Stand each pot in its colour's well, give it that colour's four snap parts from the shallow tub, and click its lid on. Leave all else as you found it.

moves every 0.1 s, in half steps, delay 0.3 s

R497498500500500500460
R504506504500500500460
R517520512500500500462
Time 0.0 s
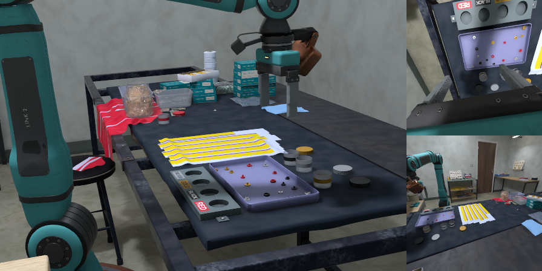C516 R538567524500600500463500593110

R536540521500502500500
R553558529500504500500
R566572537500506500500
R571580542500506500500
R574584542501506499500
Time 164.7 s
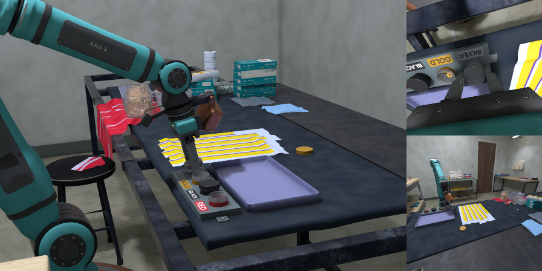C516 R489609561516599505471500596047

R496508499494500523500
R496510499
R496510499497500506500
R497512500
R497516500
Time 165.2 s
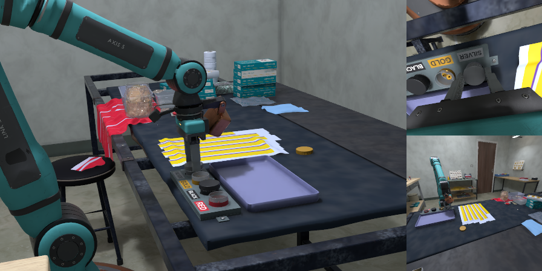C516 R489611561501600501471500596047

R497522500
R497526500
R499528499
R499498499
hold
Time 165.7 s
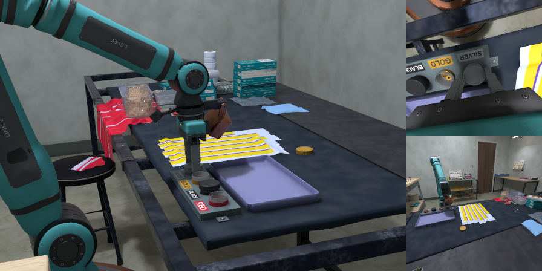C516 R489611561500600500471500596047

hold
hold
hold
hold
R497500500500500500517
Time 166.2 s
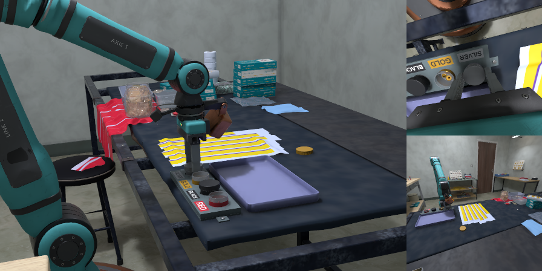C516 R489611561500600500471500596047

hold
hold
R499498499
hold
hold
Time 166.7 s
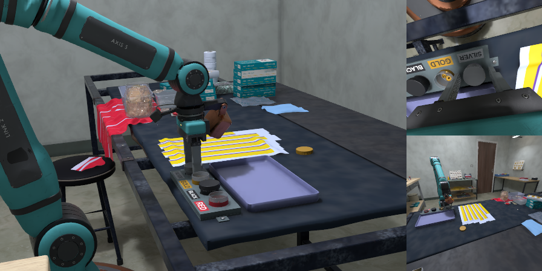C516 R488611561500600500471500596064

hold
R501476501
R508454506
R536438521
R566440537
R595454553
R609470562
R615486564
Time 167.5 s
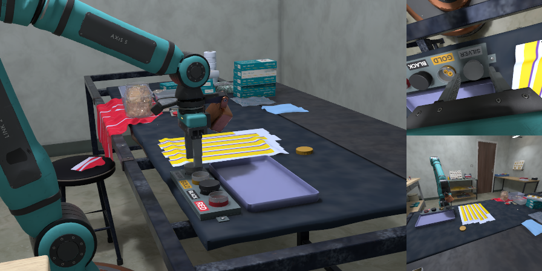C516 R492604563500600500471500596064

R618494565
R619498566
R619498566
R619498566
R619498566
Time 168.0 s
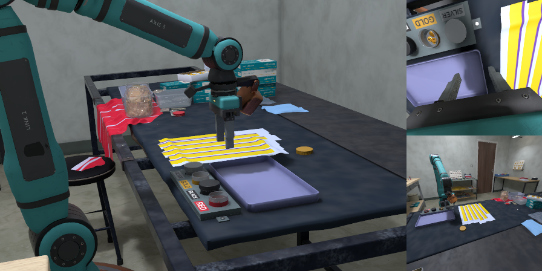C516 R514599576499600499471500596064

R619498566
R619500566
R619502566
R616506566
R612518564
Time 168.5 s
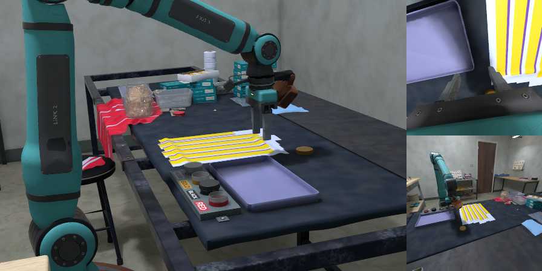C516 R540599590499600499471500596064

R602532557
R576546541
R542550523
R517536509
hold
